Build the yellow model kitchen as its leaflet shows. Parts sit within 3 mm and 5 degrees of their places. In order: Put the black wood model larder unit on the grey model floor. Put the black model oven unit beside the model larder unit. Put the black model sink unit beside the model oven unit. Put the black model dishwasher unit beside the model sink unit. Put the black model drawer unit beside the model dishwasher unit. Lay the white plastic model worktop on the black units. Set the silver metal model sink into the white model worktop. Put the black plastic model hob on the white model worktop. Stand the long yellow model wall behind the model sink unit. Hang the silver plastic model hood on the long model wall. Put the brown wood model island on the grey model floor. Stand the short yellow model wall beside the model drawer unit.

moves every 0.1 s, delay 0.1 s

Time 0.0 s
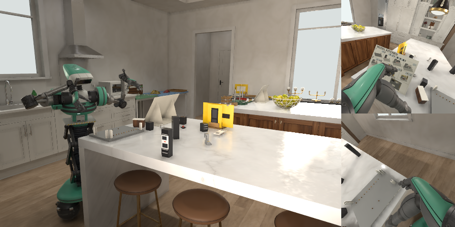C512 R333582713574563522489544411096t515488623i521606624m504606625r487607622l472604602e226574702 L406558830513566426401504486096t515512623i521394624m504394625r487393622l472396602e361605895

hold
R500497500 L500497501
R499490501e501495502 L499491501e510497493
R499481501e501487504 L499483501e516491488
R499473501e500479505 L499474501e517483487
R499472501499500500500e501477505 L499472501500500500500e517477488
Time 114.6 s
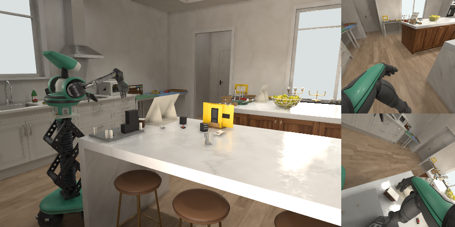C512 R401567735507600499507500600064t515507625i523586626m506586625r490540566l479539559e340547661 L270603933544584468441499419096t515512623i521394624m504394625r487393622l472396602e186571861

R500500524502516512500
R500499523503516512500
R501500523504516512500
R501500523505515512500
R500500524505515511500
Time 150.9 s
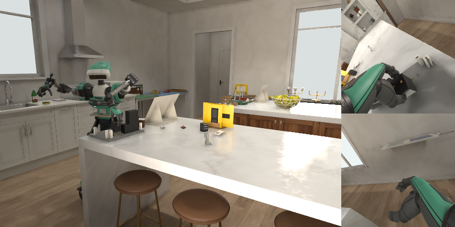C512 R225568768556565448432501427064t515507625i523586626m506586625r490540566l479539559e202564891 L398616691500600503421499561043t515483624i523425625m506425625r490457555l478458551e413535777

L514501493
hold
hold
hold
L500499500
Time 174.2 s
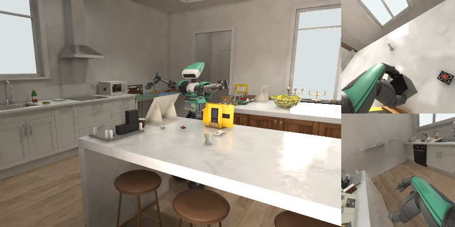C512 R439568944510565425401501487064t515507625i523586626m506586625r490540566l479539559e500564999 L559600759501600500512500599043t516484624i524427625m506427625r490458556l478459551e630547836

L488477531501520500500e514487514
L488477531501520500500
L488478531501519500500
L488478531500519501500
L488478531500520501500
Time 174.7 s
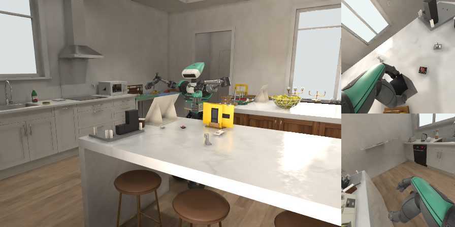C512 R439568944510565425401501487064t515507625i523586626m506586625r490540566l479539559e500564999 L553589775501600500545499589043t516484624i524427625m506427625r490458556l478459551e636542842

L488478531500520500500
L488478531501520500500
L488478530501519500500
L488478530501519500500
L488478531500519500500
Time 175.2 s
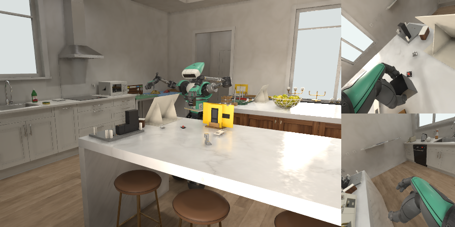C512 R439568944510565425401501487064t515507625i523586626m506586625r490540566l479539559e500564999 L547578790501600500573499569043t516484624i524427625m506427625r490458556l478459551e639544844

L488478532500520500500
L488478531501520500500e497505495
L488478530501520500500
L488479530501519500500
L488479531501519500500
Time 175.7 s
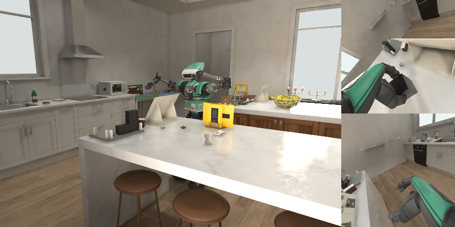C512 R439568944510565425401501487064t515507625i523586626m506586625r490540566l479539559e500564999 L541567806501600499592499539043t516484624i524427625m506427625r490458556l478459551e637547841

L488479531501519500500
L488478531500520500500
L488478531500520500500t503478496r500499499
L488478531501520500500
L488478531501519501500
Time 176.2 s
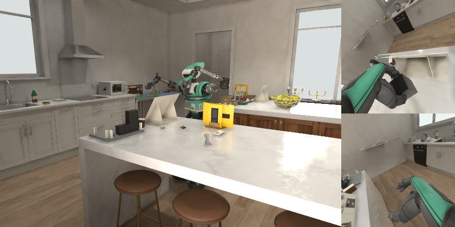C512 R439568944510565425401501487064t515507625i523586626m506586625r490540566l479539559e500564999 L535557820502600499600498509043t516485624i524427625m506427625r490457556l478459551e632542839

L488478531501519501500
L488479530500519500500
L489481527500518500500
L490483524500515500500
L492486520501512500500
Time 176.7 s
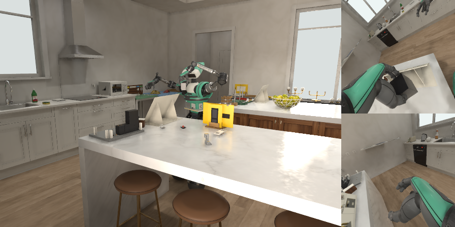C512 R439568944510565425401501487064t515507625i523586626m506586625r490540566l479539559e500564999 L528546836502600498597498474043t517485624i524427625m506427625r490457556l478459551e625532841

L495489515501509500500
L498494508501505501500t500478496
hold
L500499500500500500500
hold
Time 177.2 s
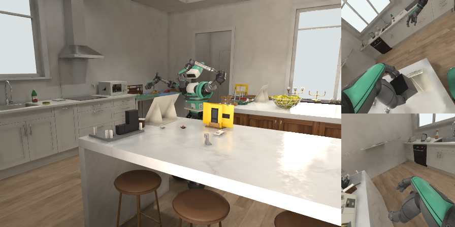C512 R439568944510565425401501487064t515507625i523586626m506586625r490540566l479539559e500564999 L527543840501600499594499466043t516485624i524427625m506427625r490457556l478459551e623529841

L500499500500500500500
L500500500
B500496500
B501488499
B503478498
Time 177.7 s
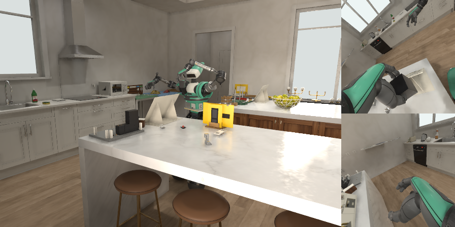C512 R439568944510565425401501487064t515507625i523586626m506586625r490540566l479539559e500564999 L527543840501600499594499466043t516485624i524427625m506427625r490457556l478459551e622529843

B504469496
B504461496
B504453495
B505447495
B506443494
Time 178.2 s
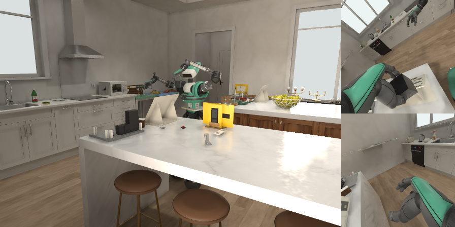C512 R427568961509565425401501489064t515507625i523586626m506586625r490540566l479539559e488564999 L513543856501600499593499464043t516485624i524427625m506427625r490457556l478459551e607529858

B507440494
B507438493
B507436493
B506437493
B506439494
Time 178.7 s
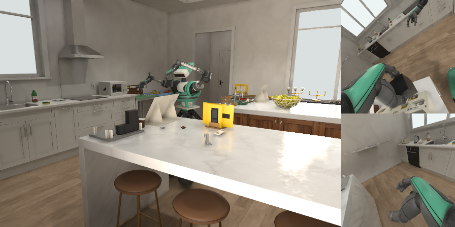C512 R408568989507565424400501491064t515507625i523586626m506586625r490540566l479539559e472564999 L492543883501600499593499462043t516485624i524427625m506427625r490457556l478459551e586529883

B505443494
B505447494
B505454495
B505461496
B504469497
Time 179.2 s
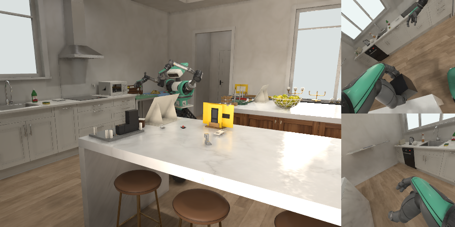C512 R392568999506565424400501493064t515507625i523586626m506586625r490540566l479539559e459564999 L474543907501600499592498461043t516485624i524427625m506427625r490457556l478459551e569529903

B502477497
B501487499
B502494500
B506495502
B513489504
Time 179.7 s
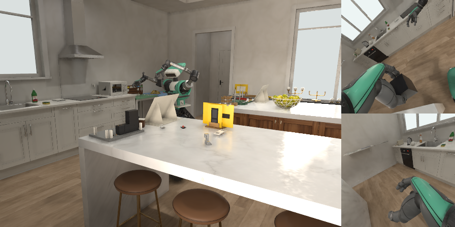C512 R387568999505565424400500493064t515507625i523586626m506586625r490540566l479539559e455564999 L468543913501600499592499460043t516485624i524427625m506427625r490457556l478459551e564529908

B522481508
B530473510
B536468512
B540464513
B543463515
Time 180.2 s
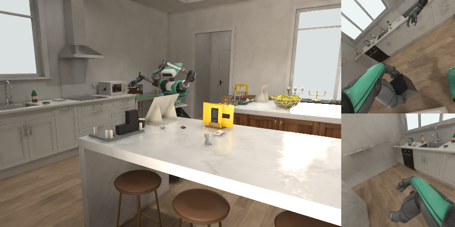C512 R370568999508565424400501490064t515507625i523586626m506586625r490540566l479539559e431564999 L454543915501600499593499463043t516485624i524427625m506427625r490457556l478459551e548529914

B544462515
B543464515
B540465514
B535469513
B530474510
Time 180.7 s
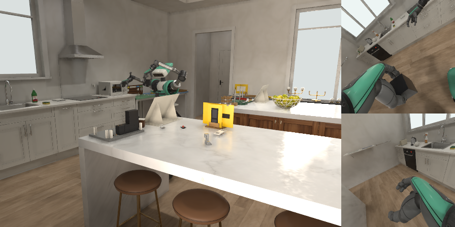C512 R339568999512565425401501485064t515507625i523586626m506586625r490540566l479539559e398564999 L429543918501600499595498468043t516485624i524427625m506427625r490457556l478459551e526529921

B523480508
B515487505
hold
B504499501
B508500502
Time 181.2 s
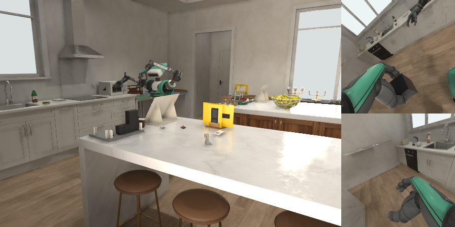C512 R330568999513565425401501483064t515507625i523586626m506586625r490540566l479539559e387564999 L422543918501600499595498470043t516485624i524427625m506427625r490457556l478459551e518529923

B515500504
B521500505
B527500507
B532500509
B536500510
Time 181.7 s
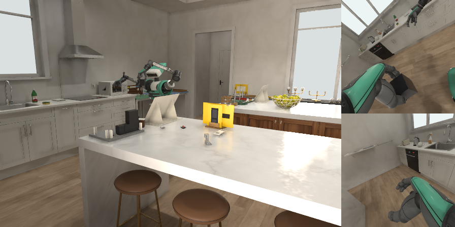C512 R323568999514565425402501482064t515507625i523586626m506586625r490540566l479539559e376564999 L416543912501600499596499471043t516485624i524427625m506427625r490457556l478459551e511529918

B540500511
B543500511
B545500512
B546500512
B547500513
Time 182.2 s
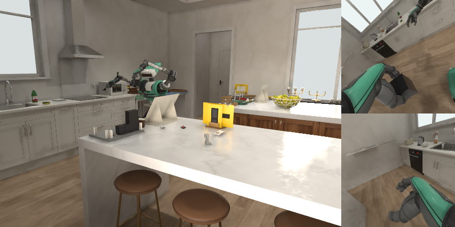C512 R306568992517565426403501478064t515507625i523586626m506586625r490540566l479539559e354564999 L404543898501600499597499475043t516485624i524427625m506427625r490457556l478459551e498529907

B546500513
B545500512
B542501511
B539501510
B535500510
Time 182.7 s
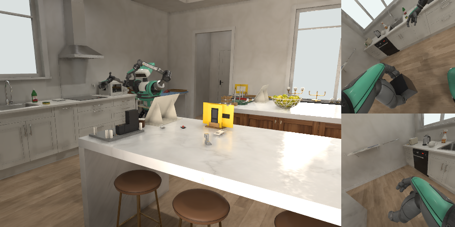C512 R289568972521565427404501473064t515507625i523586626m506586625r490540566l479539559e333564999 L391543882501600499598499479043t516485624i524427625m506427625r490457556l478459551e485529896

B531500509
B525500507
B519500505
B513499503
B507500502
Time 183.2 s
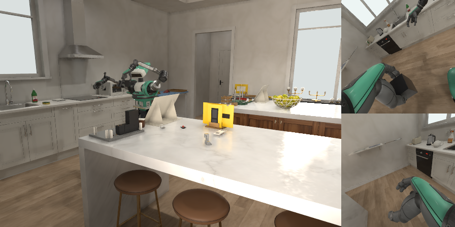C512 R279568959523565428404501471064t515507625i523586626m506586625r490540566l479539559e322564999 L383543872501600500598499482043t516485624i524427625m506427625r490457556l478459551e478529890

B504500501
B506501502
B511501504
B517501506
B523501507
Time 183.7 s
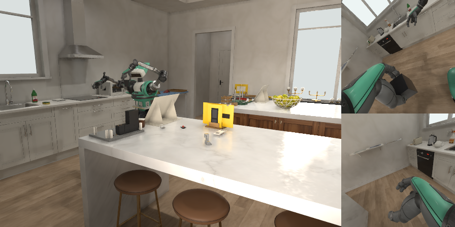C512 R278568957523565427405500470064t515507625i523586626m506586625r490540566l479539559e318563999 L383543870501600499599499483043t516485624i524427625m506427625r490457556l478459551e476529887

B528501509
B533502511
B536502512
B540503513
B542503514
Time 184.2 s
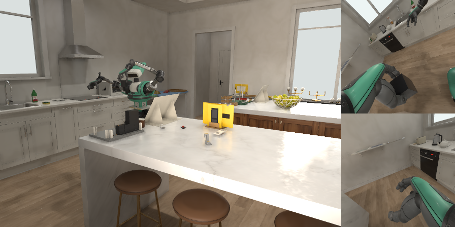C512 R266568938526565429406501466064t515507625i523586626m506586625r490540566l479539559e302564999 L374543856501600499599499487043t516485624i524427625m506427625r490457556l478459551e468529878

B545503515
B546503515
B548503516
B547503516
B547503516
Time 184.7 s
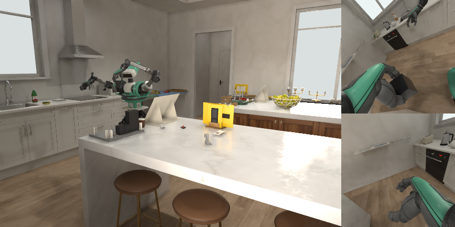C512 R253568913530565430408501461064t515507625i523586626m506586625r490540566l479539559e282564999 L365543837501600499600499492043t516485624i524427625m506427625r490457556l478459551e457529864

B545503515
B543503514
B539503513
B536503512
B532502511
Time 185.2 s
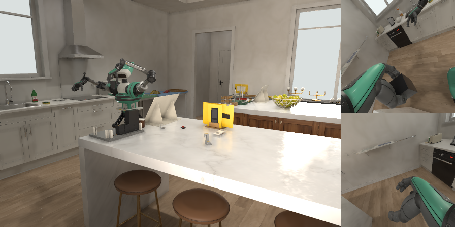C512 R243568892533565432410501457064t515507625i523586626m506586625r490540566l479539559e265564999 L358543821501600500600499497043t516485624i524427625m506427625r490457556l478459551e449529851

B527501509
B522501507
B517501505
B512501504
hold
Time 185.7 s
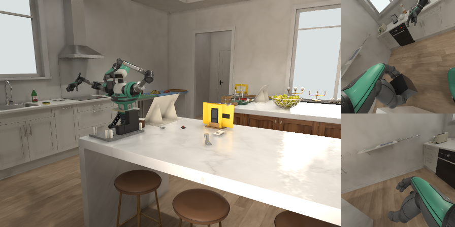C512 R237568878535565433411501454064t515507625i523586626m506586625r490540566l479539559e257564999 L354543810501600500600499500043t516485624i524427625m506427625r490457556l478459551e444529844

B503500502
B506500503
B512499506
B518499508
B524499511
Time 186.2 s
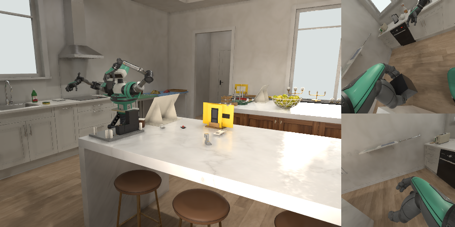C512 R236567875536565433412500453064t515507625i523586626m506586625r490540566l479539559e253563998 L354543809501600499600499501043t516485624i524427625m506427625r490457556l478459551e443529842

B530500513
B534500516
B537499518
B540499519
B543499520
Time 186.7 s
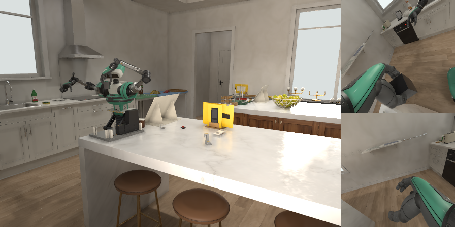C512 R228568855539565435414501449064t515507625i523586626m506586625r490540566l479539559e238564977 L350543795501600500600499506043t516485624i524427625m506427625r490457556l478459551e437529833

B545499521
B547499523
B547499523
B547500523
B546500522
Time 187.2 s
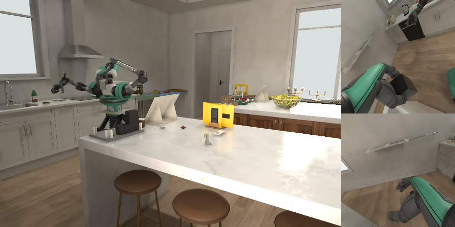C512 R219568823545565439419501442064t515507625i523586626m506586625r490540566l479539559e220564949 L345543774501600500599499515043t516485624i524427625m506427625r490457556l478459551e429529821

B545499521
B543499520
B540499519
B536499517
B532499515
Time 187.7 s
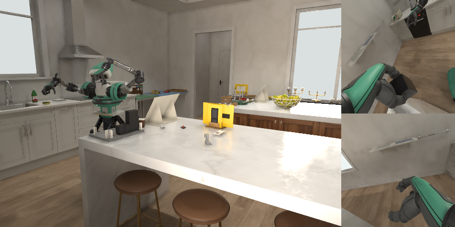C512 R214568799549565442423501436064t515507625i523586626m506586625r490540566l479539559e206564922 L343543758501600500598499521043t516485624i524427625m506427625r490457556l478459551e423529809

B527500513
B522500511
B517499508
B512499505
hold
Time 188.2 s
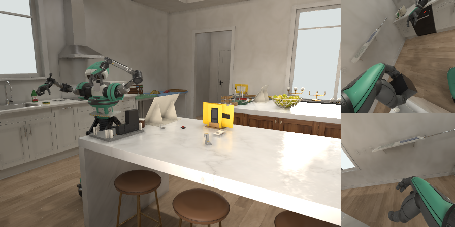C512 R211568783551565444425501433064t515507625i523586626m506586625r490540566l479539559e200564909 L342543747501600500597499525043t516485624i524427625m506427625r490457556l478459551e421529803

B503500502
B506499504
B513497508
B519495511
B525494514
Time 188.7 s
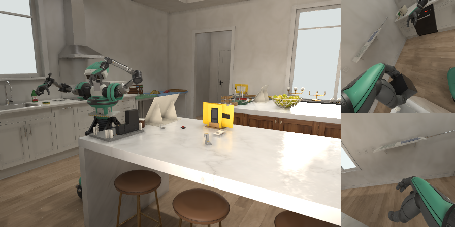C512 R211567778552565444427500432064t515507625i523586626m506586625r490540566l479539559e196563902 L343543745501600500596499527043t516485624i524427625m506427625r490457556l478459551e419529801

B529493517
B534492520
B537491522
B541491524
B544491526
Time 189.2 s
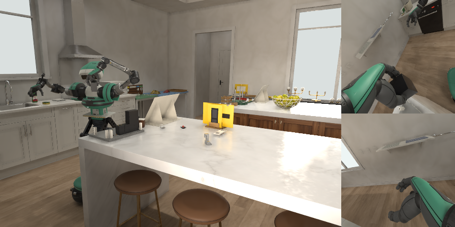C512 R207568758555565448431500427064t515507625i523586626m506586625r490540566l479539559e183564879 L340543734501600500594499533043t516485624i524427625m506427625r490457556l478459551e413529794

B546490527
B547489528
B547489528
B547490528
B546490527
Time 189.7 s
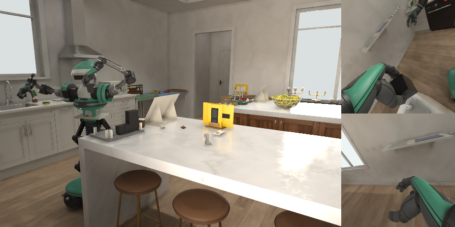C512 R203568728560565454439501421064t515507625i523586626m506586625r490540566l479539559e168564845 L338543716501600500591499542043t516485624i524427625m506427625r490457556l478459551e405529783

B544490526
B541491524
B537492522
B533493520
B529493517
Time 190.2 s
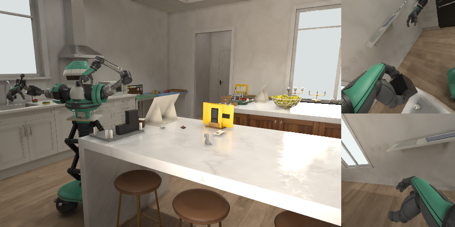C512 R203568698564565460446501416064t515507625i523586626m506586625r490540566l479539559e158564816 L339543699501600500586499550043t516485624i524427625m506427625r490457556l478459551e400529774

B524494514
Lm500511496 B519495511
B513497508
hold
hold
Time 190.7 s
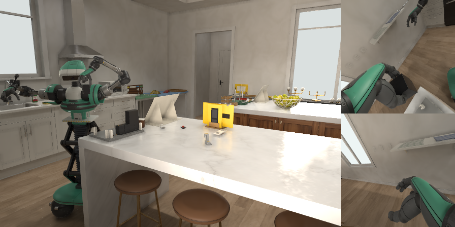C512 R204568686566565462449501414064t515507625i523586626m506586625r490540566l479539559e155564803 L339543692501600501585498553042t516485624i524427625m507427625r490457556l478459551e398529769

hold
hold
hold
hold
L501488498500501500500
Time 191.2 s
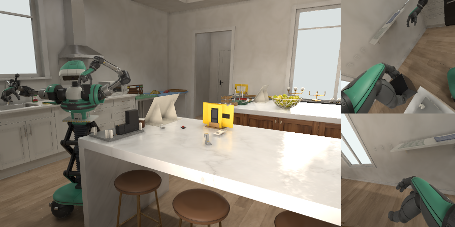C512 R204568687566565462449501414064t515507625i523586626m506586625r490540566l479539559e155564803 L340543693501600500585499553042t516485624i524427625m507427625r490457556l478459551e398529770

L504479499500503500500
L511492498500508500500
L520516494500514500500
L526533490500518500500
L528537489501518500500
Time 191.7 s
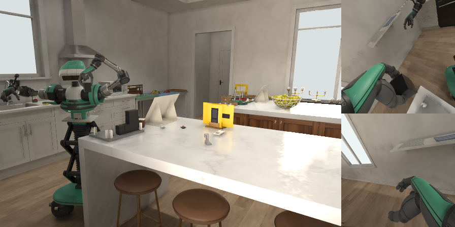C512 R204568688566565462449501414064t515507625i523586626m506586625r490540566l479539559e155564803 L345543691501600500591499541042t516485624i524427625m507427625r490457556l478459551e399532766

L528538490501518500500
L527537491500519500500
L526537492500519500500
L526536491500519500500
L526537491500519499500
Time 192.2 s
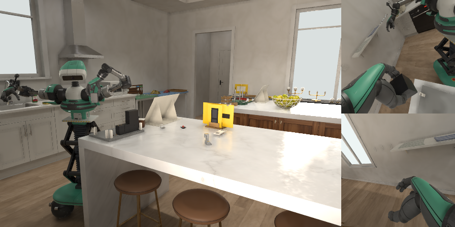C512 R204568687566565462449501414064t515507625i523586626m506586625r490540566l479539559e155564803 L359562686501600501600499509042t516485624i524427625m507427625r490457556l478459551e402541760

L526537491500519499500
L526537491500518500500
L526536491500518500500
L526537491500519499500
L526537491499519499500
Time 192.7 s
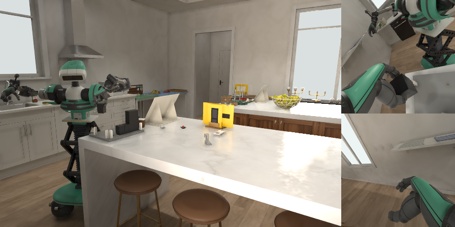C512 R204568687566565462449501414064t515507625i523586626m506586625r490540566l479539559e155564803 L374583681501600501596500473042t516485624i524427625m507427625r490457556l478459551e400544752

L526537491499519500500
L526536491500519500500
L526537491500519499500
L525538492500518499500
L521537496499514500500
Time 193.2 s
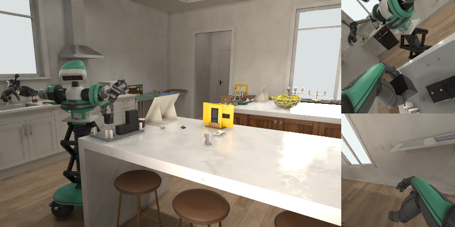C512 R204568687566565462449501414064t515507625i523586626m506586625r490540566l479539559e155564803 L386601677500600500584500446042t516485624i524427625m507427625r490457556l478459551e394547740

L515535500499509500500
L510530503
L505523505
L502513504
hold
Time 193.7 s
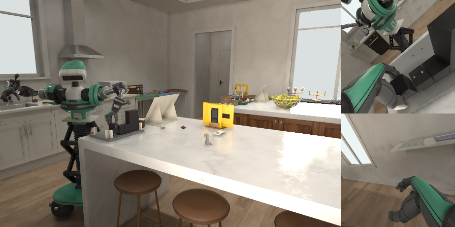C512 R204568687566565462449501414064t515507625i523586626m506586625r490540566l479539559e155564803 L392616678500600500578500437042t516485624i524427625m507427625r490457556l478459551e395552738

hold
hold
hold
L500499500
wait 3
L500499501
hold
hold
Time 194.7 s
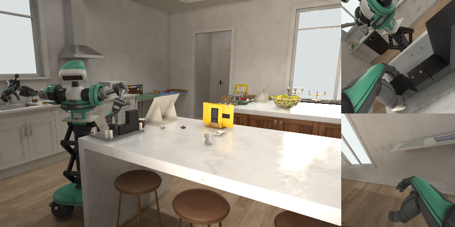C512 R204568687566565462449501414064t515507625i523586626m506586625r490540566l479539559e155564803 L392616678500600500578500437042t516485624i524427625m507427625r490457556l478459551e395552739

L500499500
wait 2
L502501503501500499500
L504502506
L504503505
L502503502
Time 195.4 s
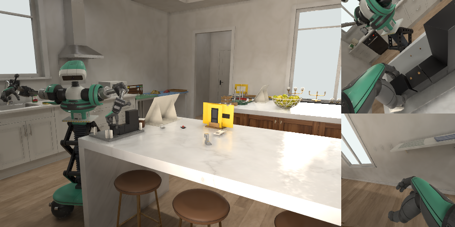C512 R204568687566565462449501414064t515507625i523586626m506586625r490540566l479539559e155564803 L393617680501600501578500437042t516485624i524427625m507427625r490457556l478459551e395552739

L500505500500500499500
L499506500
L499508500
L500508500
L501505500
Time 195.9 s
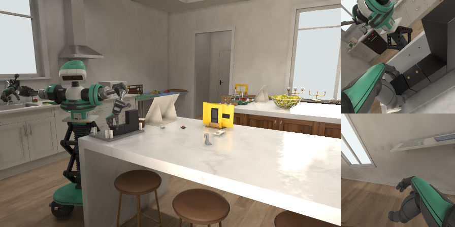C512 R204568687566565462449501414064t515507625i523586626m506586625r490540566l479539559e155564803 L393621680502600501578499437042t516485624i524427625m507427625r490457556l478459551e395553739

hold
hold
L500501500
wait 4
Lt501489499i499505499m499505499
L500500500t499500500i500501500m500501500
Lt500501500i500499500m500499500
Lt500501500i500498500m500498500
Lt500501500i500498500m500498500
L500498500t500502500i500497500m500497500
L500485500t500507500i500490500m500491500r500501504l500500503
L499471500i500490500m500490500r500501503l500501503
